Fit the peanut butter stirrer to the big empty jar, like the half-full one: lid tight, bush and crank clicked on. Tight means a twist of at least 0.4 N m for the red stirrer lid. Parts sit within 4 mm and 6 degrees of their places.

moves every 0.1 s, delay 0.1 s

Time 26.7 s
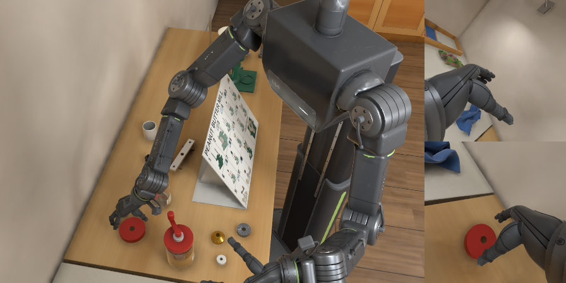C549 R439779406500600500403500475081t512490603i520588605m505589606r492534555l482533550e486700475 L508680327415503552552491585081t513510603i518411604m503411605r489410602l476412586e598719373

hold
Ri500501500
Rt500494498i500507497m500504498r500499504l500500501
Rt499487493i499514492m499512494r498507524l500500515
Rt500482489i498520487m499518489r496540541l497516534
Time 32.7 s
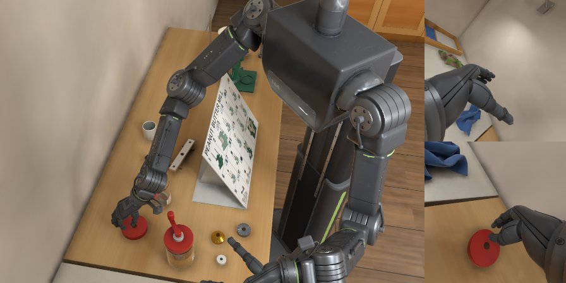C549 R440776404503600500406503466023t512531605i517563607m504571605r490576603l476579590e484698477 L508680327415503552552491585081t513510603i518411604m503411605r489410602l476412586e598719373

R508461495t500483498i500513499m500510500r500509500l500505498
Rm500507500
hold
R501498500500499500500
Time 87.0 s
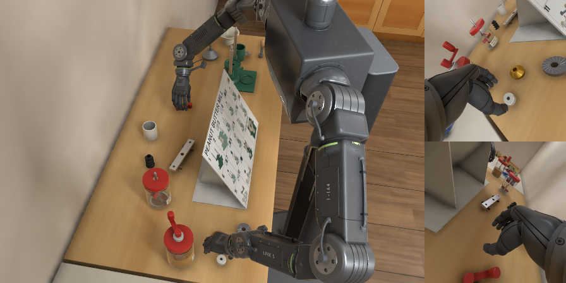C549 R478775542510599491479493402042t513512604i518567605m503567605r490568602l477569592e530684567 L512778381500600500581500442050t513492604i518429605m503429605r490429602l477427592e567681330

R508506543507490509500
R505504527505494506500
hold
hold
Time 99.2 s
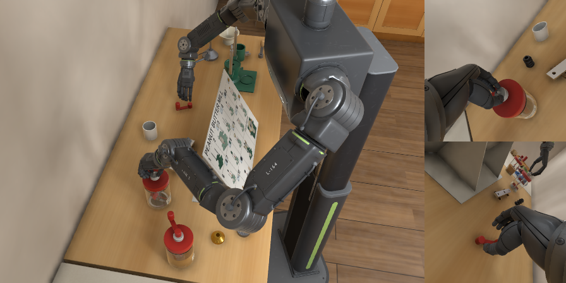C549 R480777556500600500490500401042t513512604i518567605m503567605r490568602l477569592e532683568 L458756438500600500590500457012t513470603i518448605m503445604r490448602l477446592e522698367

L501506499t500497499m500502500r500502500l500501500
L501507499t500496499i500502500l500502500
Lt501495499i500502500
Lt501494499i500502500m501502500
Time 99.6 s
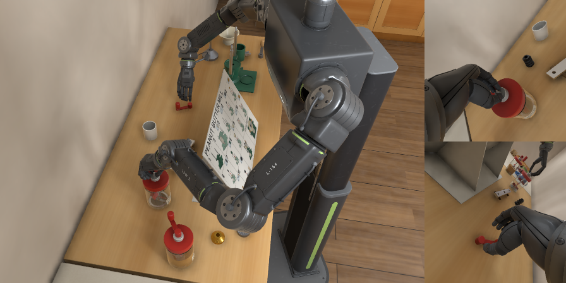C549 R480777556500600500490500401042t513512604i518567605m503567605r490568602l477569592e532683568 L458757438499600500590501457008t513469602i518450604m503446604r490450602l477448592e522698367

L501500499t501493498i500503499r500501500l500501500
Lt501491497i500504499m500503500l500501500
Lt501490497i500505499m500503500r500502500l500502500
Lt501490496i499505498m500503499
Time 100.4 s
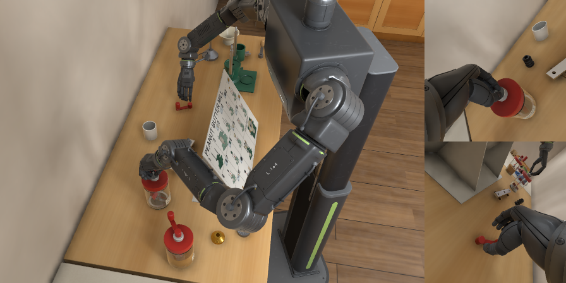C549 R480777556500600500490500401042t513512604i518567605m503567605r490568602l477569592e531683568 L458757438499600500590501457001t513465602i517452604m504451604r490453602l477451592e522699367

L500512499m500498501
L501514499m500497501
L501514498
L501514498t500503501
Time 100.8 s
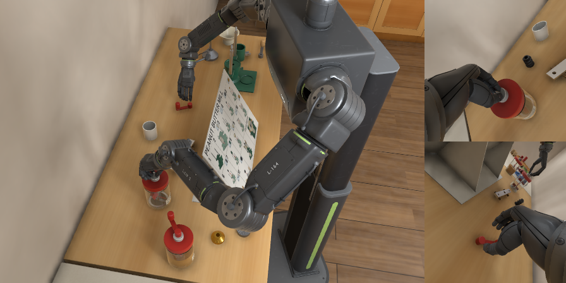C549 R480777556499600500490500401042t513512604i518567605m503567605r490568602l477569592e531683568 L458757438499600500590501457004t513468603i517452604m504450604r490453602l477451592e522699368

hold
L500515498
Lt500501501m500498501
L501515498t500499501i500499501
Lt501498500i500500501m500499501
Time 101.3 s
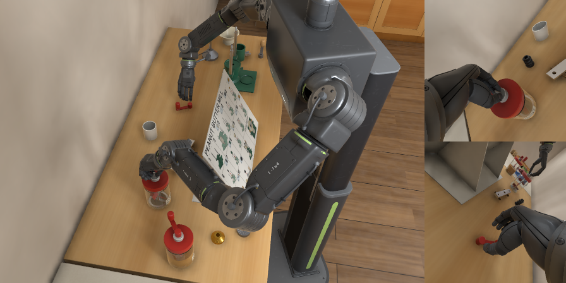C549 R481777556499600500490500401042t513512604i518567605m503567605r490568602l477569592e531683568 L458758438499600501590501457005t513469603i517452604m504450604r490453602l477451592e522699368

hold
Lt501500500i500499500m500498500
Lt500500501i500498501m500498501
Rt500501500i500499500m500499500r500499500l500498500 L501515498t500501501
R498504499t500502500r500496500l500497500 L501508498501500499500t501502501i500497501m500497501r500499500l499499500
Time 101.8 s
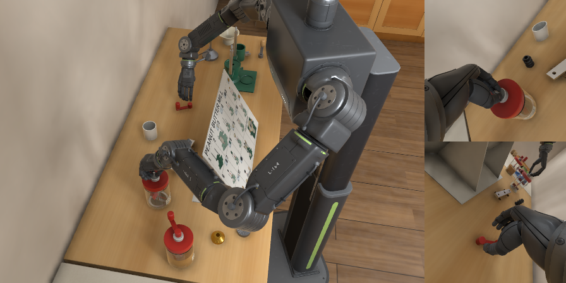C549 R481777556499600500490500401042t513512604i518567605m503567605r490568602l477569592e531683568 L458758438499600501590502457005t512469603i517452604m504450604r490453602l477451592e522699368

R497509499t500510499i500495499m500497499 L500499497504500497500t500506501i501494501m500496501r499495500l499495500
R497518499t500502500i500498500m500498500 L501485496508500495500t500509502i501492501m500494501r500491500l500493500
R498524499t500508499i500495500m500497500 L501468495513500493500t500507502i500495501m500497501r500495500
R500527498t500497501i500500501m500500501 L504450493517500492500t500509501i500492501m500493501r500492500l500492500
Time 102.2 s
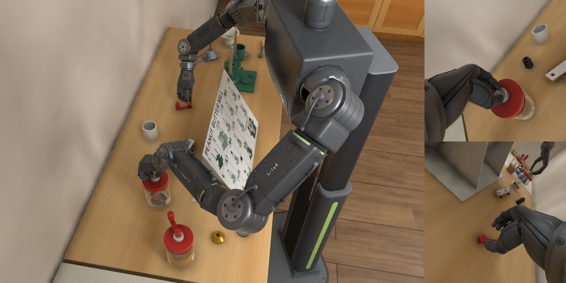C549 R479781556500600500490500401033t513518604i518563605m503564605r490564602l477566592e531685566 L457756438502600506590500457015t512474604i518447605m504446605r490447602l477446592e523698366

R502525499i500501500 L508438489520499491500t500511500i500489500m500490500r500490500l500489500
R502520498501500500500 L512432486521500490500t500515500i500485500m500485500r500485500l500485500e504472465
R502514499t500501500i500498500m500498500r500499500l500499500 L512429484522500489500t500517500i500484500m500484500r500487501l500484499e506470465
R501509499t500506500i500495500m500494500r500495500l500495500 L513431483522500489500r500488500e509471466
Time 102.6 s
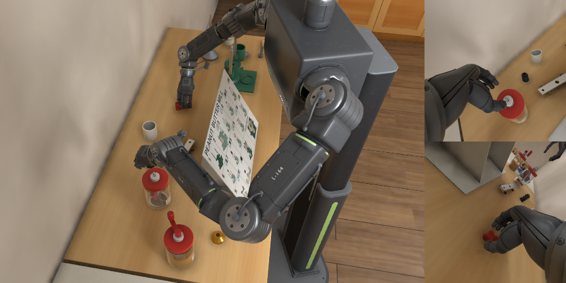C549 R479789556500600500490500401035t513516605i518563605m503564606r490564602l477566592e527693560 L460737435511596526591501458042t512488605i518433605m504433605r490433602l477431592e524692357

R500504499i500495500l500495500 L514433482523500489500
Rt500505500i500494500m500494500r500495500l500495500 L521443476523500489500
R501499499500500500500t500505500i500495500m500494500r500495500l500495500 L529455469523500489500
R502499499t500505500i500494500m500494500r500495500l500495500 L537471460522500489500
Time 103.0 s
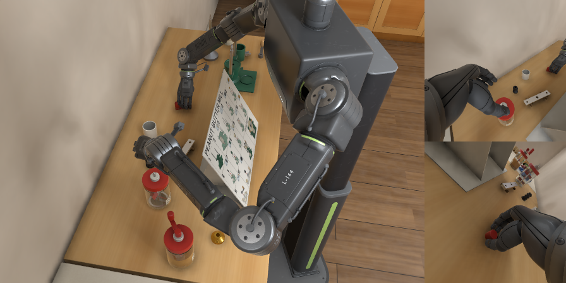C549 R479791556500600500490500401022t513522605i518557606m503557606r490558602l477560592e526695557 L465717430522585549591501458060t512497605i518425606m504425605r490424602l477423591e528684346

Rt500504500i500494500m500494500r500495500l500495500 L542485455521500489500
Rt500505500i500494500m500494500r500495500l500495500 L539494458518500491500
Rt500507498i500496499m500498499r500493500l500493500 L531499466514500493500
Rt501518494i500493497m500496498l500494500 L520500478509500495500
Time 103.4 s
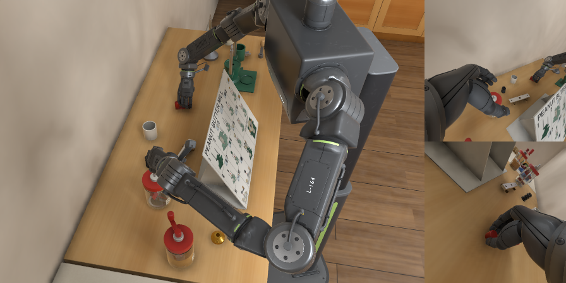C549 R479791556500600500490500400015t513524605i518551606m503551607r490552602l477553592e526695557 L477711417530569566591500459060t512497605i518425606m504425605r490424602l477423591e543680335

Rt503527488i499488495m500494496 L511500489
Rt502526488i499486494m500492496
Rt502524489i499484494m501489495r500498500l500498500
Rt500515495i499487496m501490496
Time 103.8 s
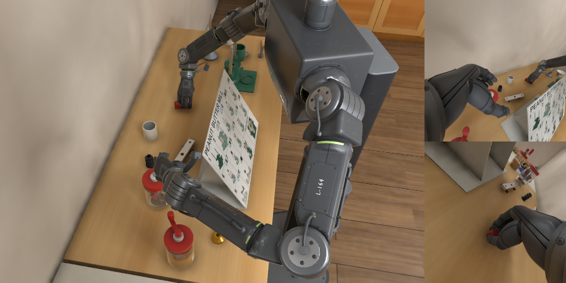C549 R479791556500600500490500401010t514530603i518552606m502553606r490547602l477548592e526695557 L481711413532565569591499459060t512497605i518425606m504425605r490424602l477423591e550679332

Rt500514495
Ri499488496
Rt500516494m501491496
R501497500
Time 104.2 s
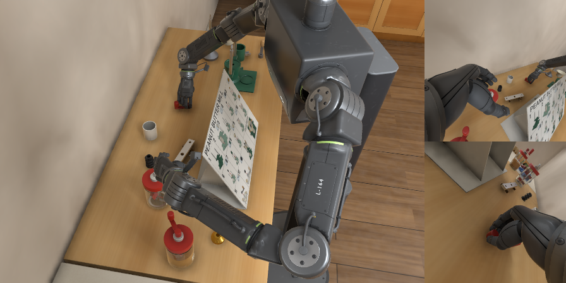C549 R479791556500600500490500401011t513528604i518551606m503552606r490545602l477547592e526695557 L481711413532564569591499458060t512497605i518425606m504425605r490424602l477423591e550679332

R501492500
R500485498
R499476491
R497470480
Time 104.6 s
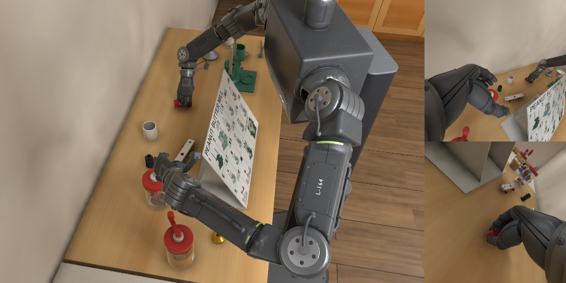C549 R479788556500600500490500401011t513528604i518551606m503552606r490545602l477547592e527694559 L481711413532564569591499458060t512497605i518425606m504425605r490424602l477423591e550679332

R495468464t501518493m501490496
R493470449t501521492i498487495
R491473438t501523490i498485494m501489495e497481511
R490475432
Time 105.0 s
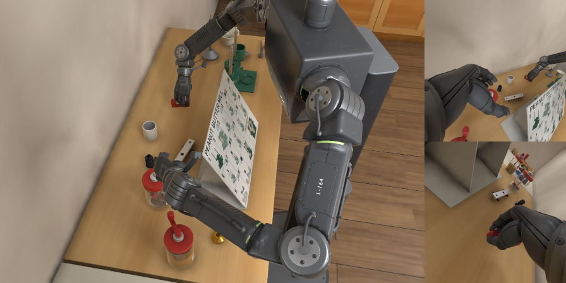C549 R477779545500600501490501400011t513529604i518551606m503552606r490545602l477547592e531686566 L481711414532564569591499458060t512497605i518425606m504425605r490424602l477423591e550679332

R489476429
R488477428i500485494
R488477428
R488476429
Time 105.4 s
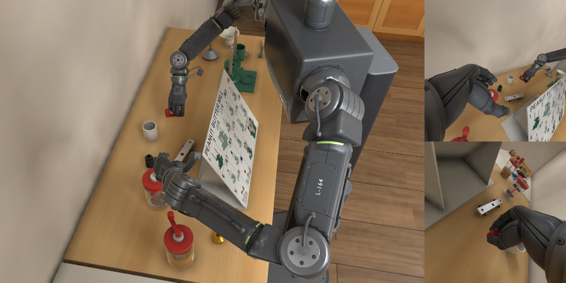C549 R473771522500600501490501400010t513529604i518551605m502553606r490545602l477547592e528682567 L481711413532564569591499458060t512497605i518425606m504425605r490424602l477423591e550679332

R488476429t502522491i499486494m502488494
R488476429t501515495i499490496m501490495
R488477429
R488477429
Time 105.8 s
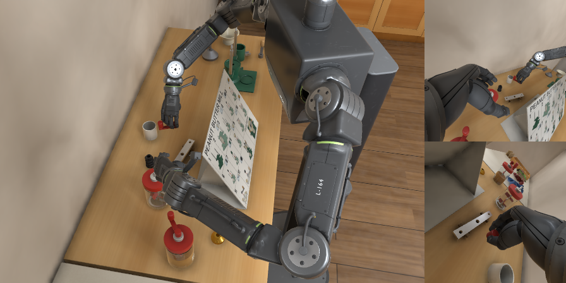C549 R469764500500600501490501400011t513528604i519550605m503552606r490545602l477547592e522685563 L481711413532564569591499458060t512497605i518425606m504425605r490424602l477423591e550679332

R489477429t501517494e472516470
R489476430e470515467
R489476430
R489477430
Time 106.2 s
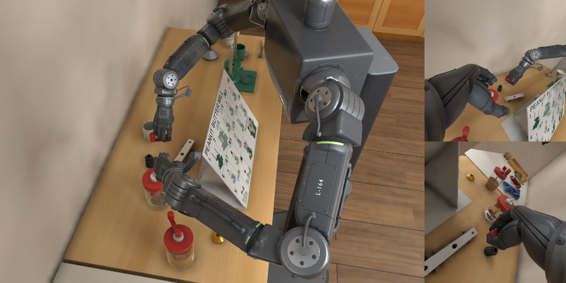C549 R465757477500600500490501400011t513528604i518550605m503552606r490545602l477547592e514690554 L481711413532564569591499458060t512497605i518425606m504425605r490424602l477423591e550679332

R488477430
R488477430
R489477433t501519493m501490496
R490479438t501522491i498489495m501489495
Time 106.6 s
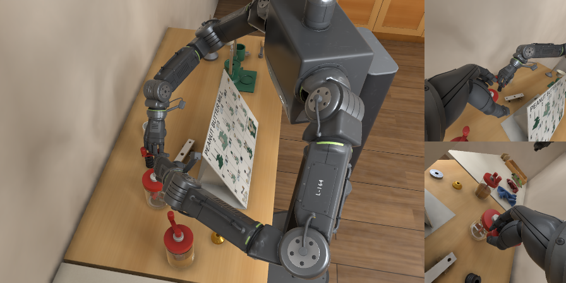C549 R461750454501600500490500400011t513528604i518550605m503552606r490545602l477547592e504695540 L481711413532564569591499458060t512497605i518425606m504425605r490424602l477423591e550679332

R493483451t502524490i498487495
R495487465m502488495
R498492481t502523490
Rt501516495i500491497m501490496
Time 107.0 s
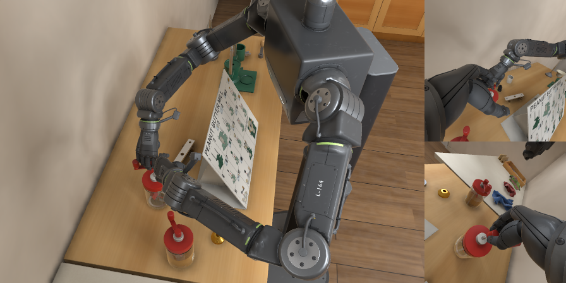C549 R458745438500600500490501400010t513528604i517550605m503552606r490545602l477547592e497697526 L481711413532564569591499458060t512497605i518425606m504425605r490424602l477423591e550679332

hold
Rt501516494
hold
hold
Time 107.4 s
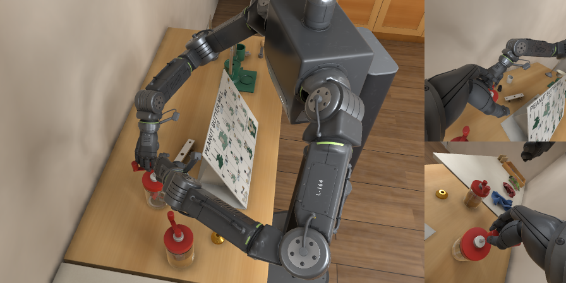C549 R458744437500600500490500401011t513528604i518550605m503552606r490545602l477547592e496697524 L481711413532564569591499458060t512497605i518425606m504425605r490424602l477423591e550679332

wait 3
R501500502
hold
hold
R501499501
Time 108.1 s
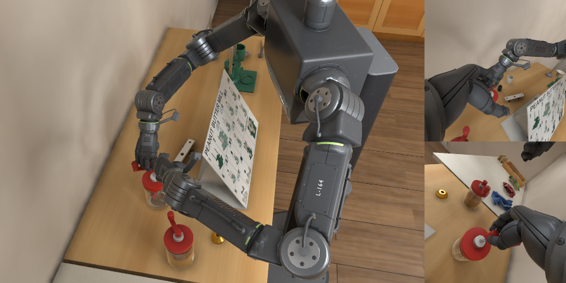C549 R458745437500600500490500401011t513528604i518550605m503552606r490545602l477547592e497697524 L481711413532564569591499458060t512497605i518425606m504425605r490424602l477423591e550679332

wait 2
R501501501499499501500
R501505501498499501500
R500510501496500502500
R499514501494500503500m501489495
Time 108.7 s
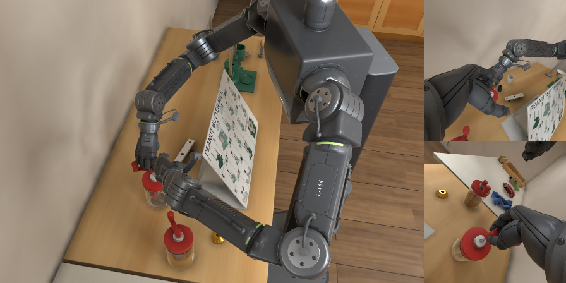C549 R458745438500600499491499400011t513528604i518550605m503552606r490545602l477547592e497697525 L481711413532564569591499458060t512497605i518425606m504425605r490424602l477423591e550679332

R499516501493500503500
R500515501
R501514501496500501500
R501511500
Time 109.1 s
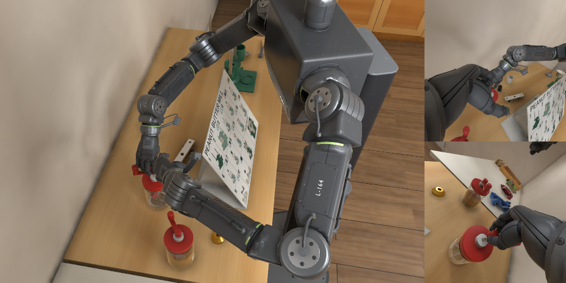C549 R458750437497600493491492401011t513528604i518550605m503552606r490545602l477547592e499699525 L481711413532564569591499458060t512497605i518425606m504425605r490424602l477423591e550679332

R501509500
R501508501t501518493i499489496m501488494
R501508501t502520493i499488496
Rt502522491i499487495m502487493
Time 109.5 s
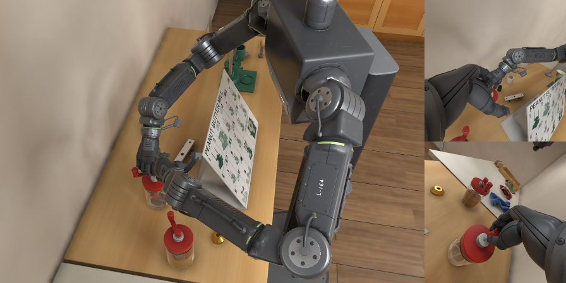C549 R458752437497600491491490401009t513529604i518550605m502552606r490545602l477547592e500700525 L481711413532564569591499458060t512497605i518425606m504425605r490424602l477423591e550679332

Rm502486493
hold
Rm501486494
hold
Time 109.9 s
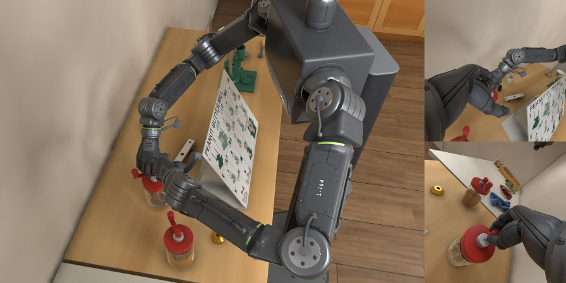C549 R458752437497600491491490401009t514530604i518549605m503553605r490545602l477547592e500701525 L481711413532564569591499458060t512497605i518425606m504425605r490424602l477423591e550679332

hold
R501502502
R501499502
R502497503
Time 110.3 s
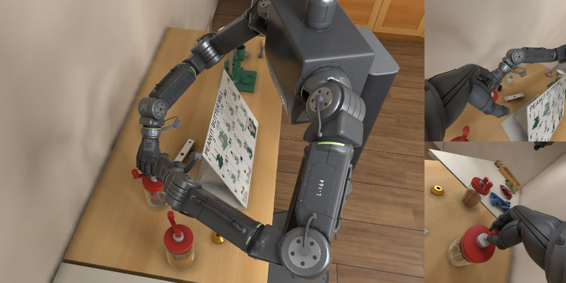C549 R458752437497600491491491401009t514530604i518549605m504553606r490545602l477547592e500701525 L481711413532564569591499458060t512497605i518425606m504425605r490424602l477423591e550679332

R503496504
R503496504
R503496504t499518493i499490496m500487493
R503496502t499514495i499493497m500488494
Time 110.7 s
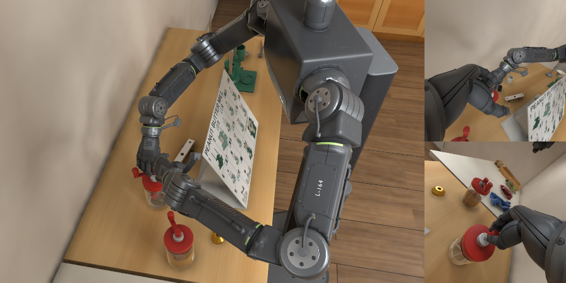C549 R458752438497600491491491401009t514529604i518548605m504553606r490545602l477547592e500700526 L481711413532564569591499458060t512497605i518425606m504425605r490424602l477423591e550679332

R502498502
hold
Ri499494498
hold
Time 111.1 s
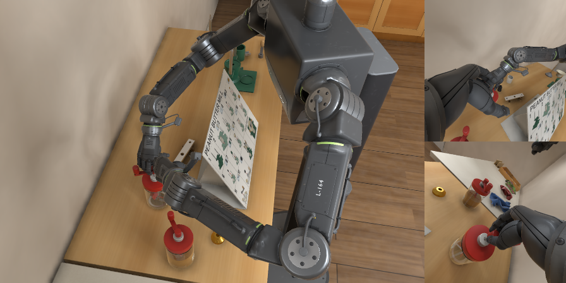C549 R458751438497600491491491401009t513528604i518548604m503552605r490545602l477547592e501700526 L481711413532564569591499458060t512497605i518425606m504425605r490424602l477423591e550679332

hold
R502500500500500503500
R502501500499500504500
R502504500499500505500
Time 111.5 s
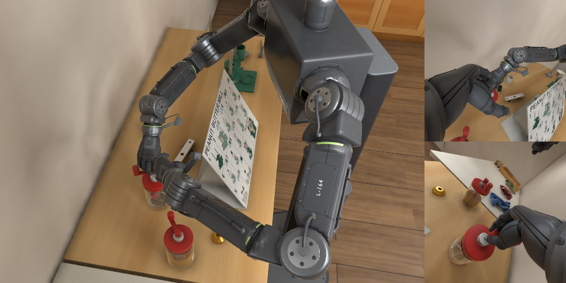C549 R458751438496600491491491401009t513528604i518549605m502552605r490545602l477547592e501700527 L481711413532564569591499458060t512497605i518425606m504425605r490424602l477423591e550679332

R502506500
R502506500
R502505500500500501500
hold
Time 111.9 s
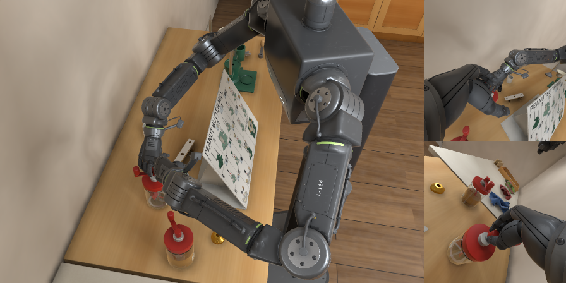C549 R458753438492599490491490401009t513528604i518549605m502552605r490545602l477547592e502701527 L481711413532564569591499458060t512497605i518425606m504425605r490424602l477423591e550679332

hold
R501500501
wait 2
R501502501t498515494m502489495
R501507501
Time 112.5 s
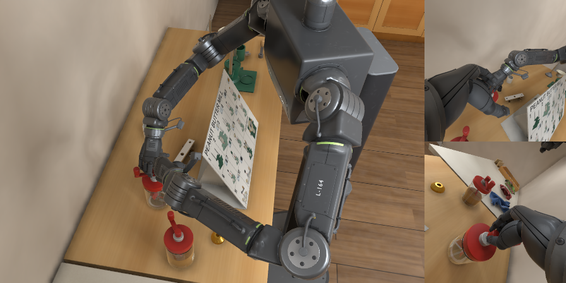C549 R459754438492599491491490401009t513528604i518549605m502552605r490545602l477547592e502701527 L481711413532564569591499458060t512497605i518425606m504425605r490424602l477423591e550679332

R501510501
R501510501
R501507501t501517494i499495498m500489495
R501508501t502519493i499494498
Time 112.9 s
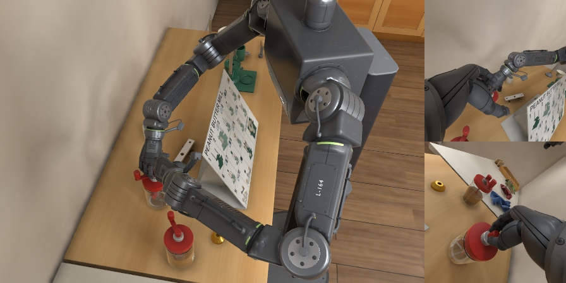C549 R459755438492599490491490401010t511527604i518548604m504552605r490545602l477547592e502702526 L481711413532564569591499458060t512497605i518425606m504425605r490424602l477423591e550679332

R500509501t502522492i499493498m500488495
R500509501t503524490i499492497m501487494
R500509501t504525489i500490496m500491497
hold
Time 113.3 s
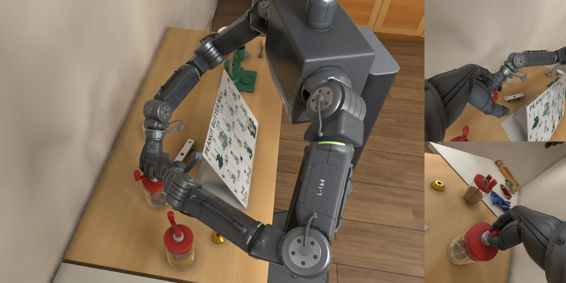C549 R459756438491599490491489401009t511528604i517547604m504552605r490545602l477547592e503702526 L481711413532564569591499458060t512497605i518425606m504425605r490424602l477423591e550679332

hold
R500510501
R500511501
R501512501
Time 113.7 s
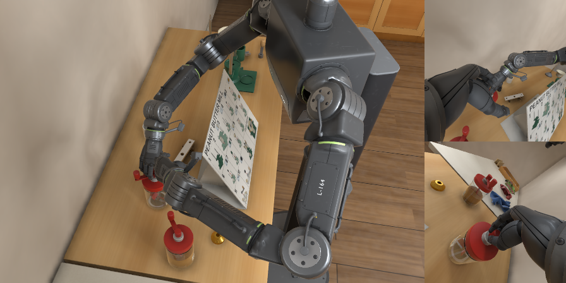C549 R458756438491599490491489401007t512530603i519546604m502553605r490546602l477547592e503702526 L481711413532564569591499458060t512497605i518425606m504425605r490424602l477423591e550679332

R501513502
hold
R500514501
hold
hold
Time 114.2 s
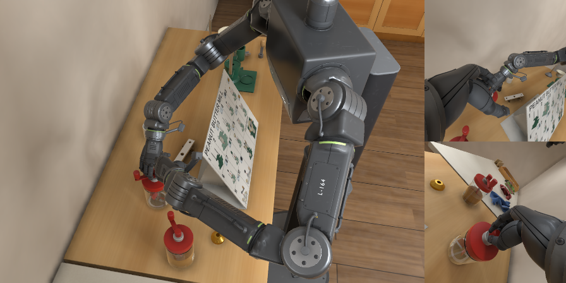C549 R459756438490599489492489401007t512530603i519546604m502553605r490546602l477547592e503702526 L481711413532564569591499458060t512497605i518425606m504425605r490424602l477423591e550679332

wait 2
R500509502500502496500t502512496i499496498m501495499
R500505502499503493500t499500500i500500501m500499500
R499504502498506489500t500499500i500501500m500501500r500501500l500501500
R498504502497509485500t500499500i500501500m500502500r500502500l500502500
